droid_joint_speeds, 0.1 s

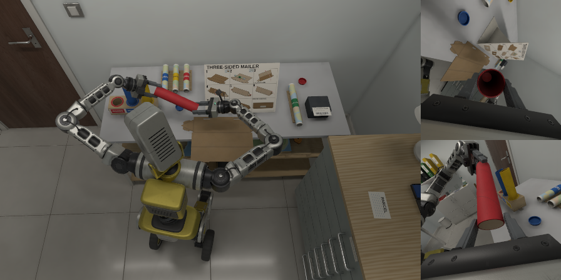R joints 93 47 -99 97 -9 45 -73, 446 -17 216, -9 97 -21, 97 4 -24, 56. L joints -35 114 47 106 151 -48 59, 456 184 297, 32 -78 -54, 48 -35 80, 53. Torso joints 289. Base. Camera -441 -284 1508, 48 10 -87, 20 -98 0

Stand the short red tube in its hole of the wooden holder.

[0.00, 0.00, 0.00, 0.00, 0.00, 0.00, 0.00, 0.27, 0.00, 0.00, 0.00, 0.00, 0.00, 0.00, 0.00, 0.56, 0.000, 0.000, 0.000, 0.00]
